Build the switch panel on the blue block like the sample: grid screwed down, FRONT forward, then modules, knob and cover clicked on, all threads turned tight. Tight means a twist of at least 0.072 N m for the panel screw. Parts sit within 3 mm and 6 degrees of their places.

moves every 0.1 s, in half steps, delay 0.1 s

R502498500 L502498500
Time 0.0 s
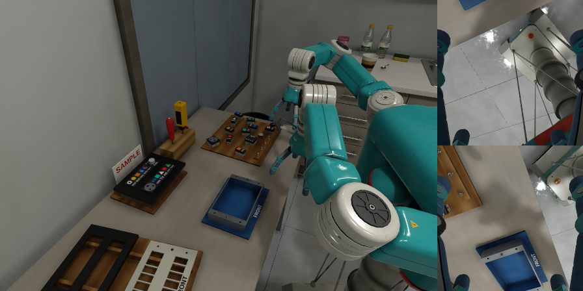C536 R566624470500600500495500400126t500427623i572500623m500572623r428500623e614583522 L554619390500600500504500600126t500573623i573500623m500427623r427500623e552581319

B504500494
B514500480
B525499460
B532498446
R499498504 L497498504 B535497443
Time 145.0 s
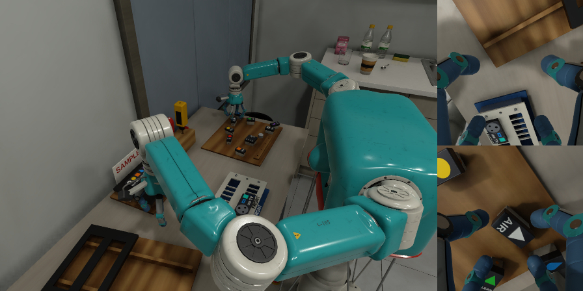C536 R521671558500600500535500594054t500466623i534500623m500533623r466500623e590602549 L467625364500600500400500494076t500545623i544500623m500455623r456500623e511587308

hold
hold
R502510500500496500500t500501500i497500500m500497500r503500500
R504520503500492500500t500504500i494500499m500494499r506500499
R504526503t500501500i498500500m500498500r502500500
R504524501t500504500i495500499m500495499r505500499
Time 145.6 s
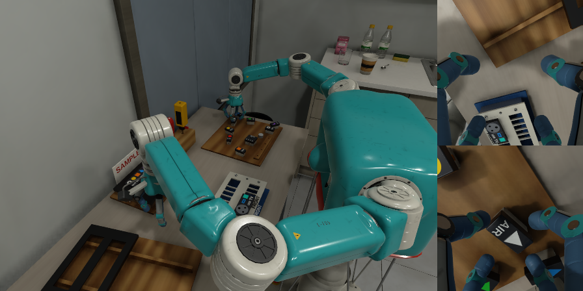C536 R521675558500600500532500595048t500468623i530500623m500530623r470500622e590604549 L467625364500600500400500494076t500545623i544500623m500455623r456500623e511587308

R502514498t500499501i503500501m500503501r498500501
Rr497500501
hold
Rt500505500i496500500m500496500r504500500
Rm500494500
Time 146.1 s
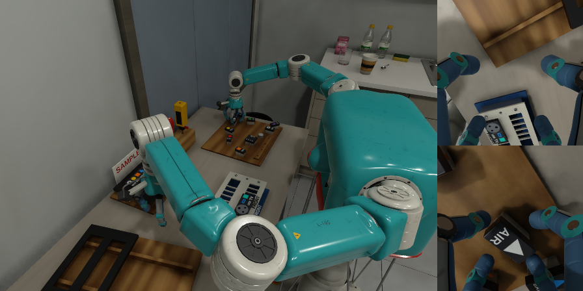C536 R521677558500600500532500595049t500469624i531500623m500531623r469500623e590605549 L467625364500600500400500494076t500545623i544500623m500455623r456500623e511587308

Rt500506500i494500500r505500500
Rt500506500i495500500m500494500r505500500
Rt500501499i495500500m500499499r505500500
Rt500504498i496500498m500493497r504500498
R502494500t500505498i496500498m500492497r504500498
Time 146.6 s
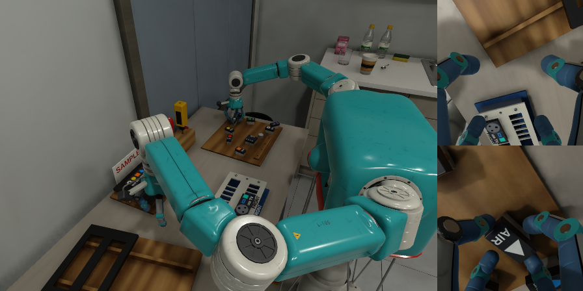C536 R521677558500600500532500595042t500473623i524500623m500528623r477500623e590605549 L467625364500600500400500494076t500545623i544500623m500455623r456500623e511587308

R502480500t500506498i496500498m500491497
R501462492500498500500m500492498
R504452466500490502500i499500500r501500500e510472504
R505452436500480502500e510470504
R509466412500472500500e506476499
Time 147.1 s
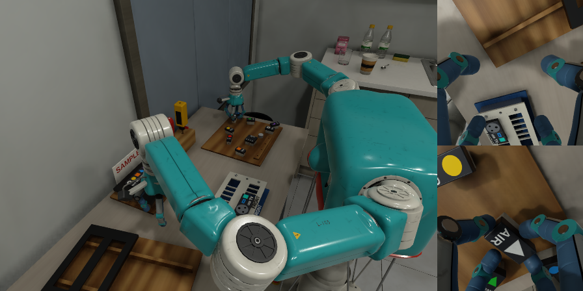C536 R522669552500600500524500597041t500473623i520500621m500527623r479500621e592600549 L467625364500600500400500494076t500545623i544500623m500455623r456500623e511587308

R509482400500468500500e500492500
R507490396500468500500e490498496
R508492394500468500500
R508490392500466500500
R508490394500468500500
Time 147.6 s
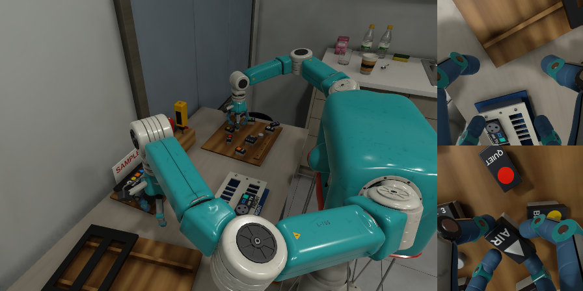C536 R523666523500600500494500600041t500473623i520500621m500527623r479500621e589598548 L467625364500600500400500494076t500545623i544500623m500455623r456500623e511587308

R508490394500468500500
R508490394500468500500
R508490394500466500500
R508490394500466500500
R508490394500468500500
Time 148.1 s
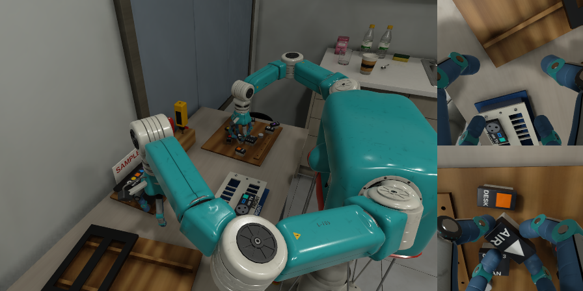C536 R524664495500600500464500593041t500473623i520500621m500527623r479500621e576601543 L467625364500600500400500494076t500545623i544500623m500455623r456500623e511587308

R508492394500468500500e432506458
R508492392500466500500
R508490394500466500500
R508490394500468500500
R508490394500468500500
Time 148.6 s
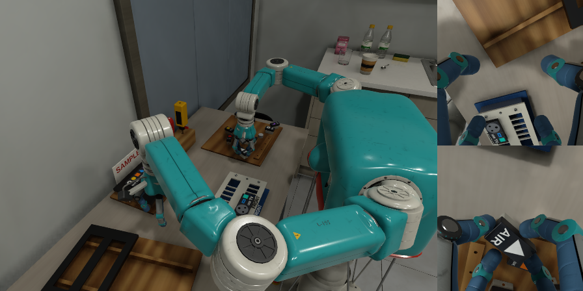C536 R525663469500600500440500580041t500473623i520500621m500527623r479500621e562603533 L467625364500600500400500494076t500545623i544500623m500455623r456500623e511587308

R508490394500468500500
R508490394500468500500
R508490394500466500500
R508492394500466500500
R507492398500468500500
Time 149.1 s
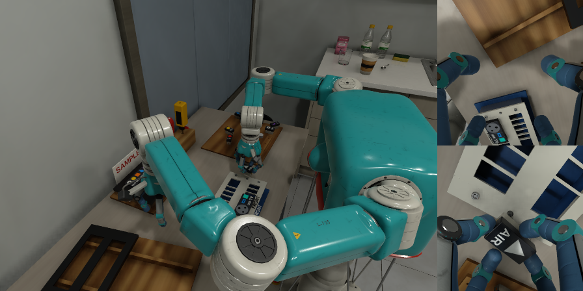C536 R527661440500600500419500558041t500473623i520500621m500527623r479500621e544605512 L467625364500600500400500494076t500545623i544500623m500455623r456500623e511587308

R507492408500472500500
R508496430500480500500
R505500456500488502500
R501504480500494502500
R501506494
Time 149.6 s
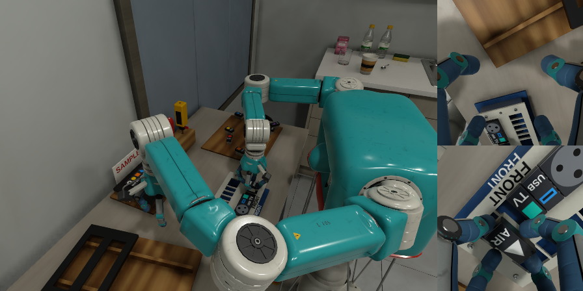C536 R528661421500600500409500541041t500473623i520500621m500527623r479500621e536605492 L467625364500600500400500494076t500545623i544500623m500455623r456500623e511587308

R502506500
R502504500
R502502500
R502500500
hold
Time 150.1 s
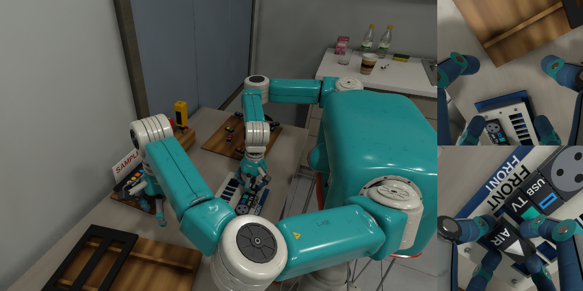C536 R528662421500600500409500541041t500473623i520500621m500527623r479500621e536606492 L467625364500600500400500494076t500545623i544500623m500455623r456500623e511587308

hold
R502502498
R505510497
R505516497
R502518498
R500518500
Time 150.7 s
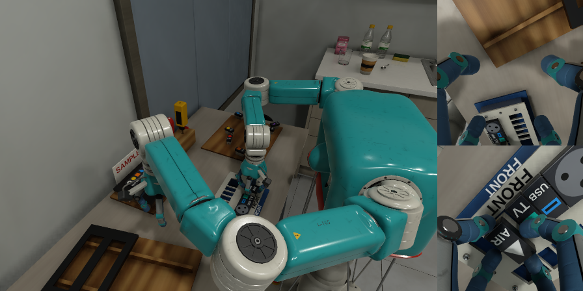C536 R528666421500600500409500541041t500473623i520500621m500527623r479500621e536608492 L467625364500600500400500494076t500545623i544500623m500455623r456500623e511587308

R500514500
R502506500
hold
hold
R502502500t500508498i496500499m500488497r504500499
